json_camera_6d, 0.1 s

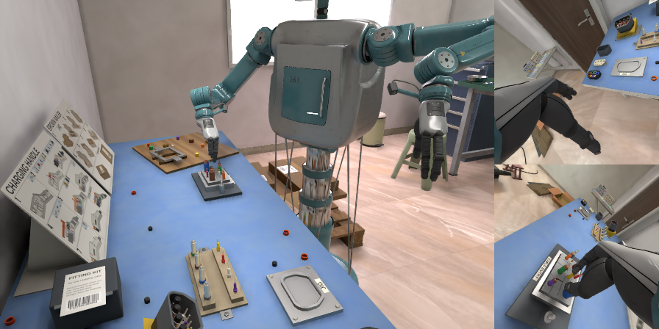R -120 -27 1228, 2 92 39, 24 38 -90, 12, tips 15 27 124, 16 66 126, 7 43 74. L 390 -3 767, 2 92 39, 24 -38 89, 96, tips 15 12 123, 21 -106 124, 4 -106 125. Base. Camera 554, -2 -92 -39
{"right": {"position": [-0.120, -0.027, 1.228], "rotation": [0.972, -0.112, 0.208, 0.235, 0.377, -0.896], "gripper": 0.012, "thumb": [0.015, 0.027, 0.124], "index": [0.016, 0.066, 0.126], "middle": [0.007, 0.043, 0.074]}, "left": {"position": [0.390, -0.003, 0.767], "rotation": [-0.971, -0.079, 0.224, 0.237, -0.385, 0.892], "gripper": 0.096, "thumb": [0.015, 0.012, 0.123], "index": [0.021, -0.106, 0.124], "middle": [0.004, -0.106, 0.125]}, "base": [0.000, 0.000, 0.000]}

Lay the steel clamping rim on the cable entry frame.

{"right": {"position": [-0.120, -0.032, 1.226], "rotation": [0.972, -0.113, 0.208, 0.236, 0.377, -0.896], "gripper": 0.012, "thumb": [0.015, 0.027, 0.124], "index": [0.015, 0.065, 0.126], "middle": [0.007, 0.044, 0.074]}, "left": {"position": [0.390, -0.003, 0.767], "rotation": [-0.971, -0.079, 0.224, 0.237, -0.385, 0.892], "gripper": 0.096, "thumb": [0.015, 0.012, 0.123], "index": [0.021, -0.106, 0.124], "middle": [0.004, -0.106, 0.125]}, "base": [0.000, 0.000, 0.000]}
